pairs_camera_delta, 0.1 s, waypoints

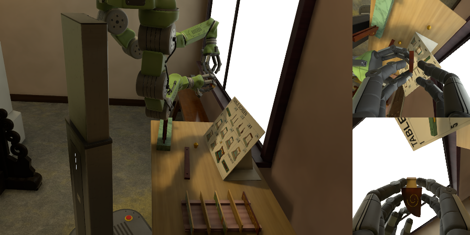R 201 -190 1595, 83 -5 56, -46 52 72, 16, tips 18 -15 146, 18 17 146, -18 27 147, -18 -24 147. L 199 -260 1610, 1 100 7, 83 -5 55, 20, tips 19 19 146, 18 -17 146, -18 -17 146, -18 18 146. Base. Camera 842, 8 -90 -43

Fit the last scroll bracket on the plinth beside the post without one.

R: position x=+0 y=+0 z=+0 grip=-15 thumb thumb_x=+0 thumb_y=+12 thumb_z=-6 index index_x=+0 index_y=-18 index_z=-7 middle middle_x=+0 middle_y=-23 middle_z=-7 ring ring_x=+0 ring_y=+23 ring_z=-8 | L: position x=+0 y=+20 z=+1 rotation rx=+0.0 ry=+0.0 rz=-0.1 grip=+3 thumb thumb_x=+0 thumb_y=+1 thumb_z=+1 index index_x=+0 index_y=-2 index_z=+1 middle middle_x=+0 middle_y=-3 middle_z=+1 ring ring_x=+0 ring_y=+2 ring_z=+1 | base forward=+0 left=+1 turn_left=+0.0
